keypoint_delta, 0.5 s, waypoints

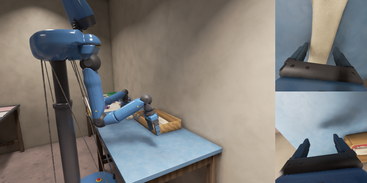R 94 429 947, 23 97 9, -42 1 91, 80. L -149 513 1632, 0 100 0, 91 0 41, 84. Base. Camera 541, -1 17 99, 100 4 0

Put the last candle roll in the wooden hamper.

L500513500496499497504499501
